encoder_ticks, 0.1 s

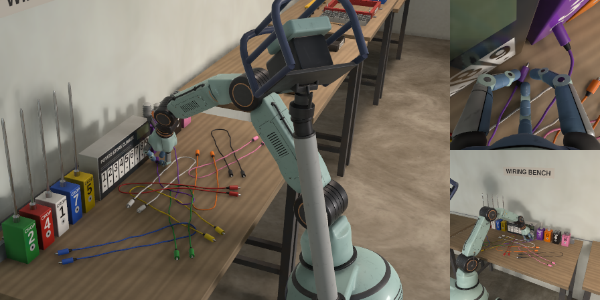R joints 14 20 90 -20 35 153, 587 -207 18, 32 -34 -88, -86 -50 -12, 18, tips 0 -18 147, 16 9 147, -13 8 145. Torso joints 80. Base. Camera -301 1491 1005, 32 -84 -45, -93 -37 3
2208,2281,3066,1816,2451,3788,18,0,-18,147,16,9,147,-13,8,145,80,0,0,2048

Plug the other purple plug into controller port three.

2208,2289,3068,1811,2444,3794,13,0,-17,147,11,7,147,-12,7,147,80,0,0,2048
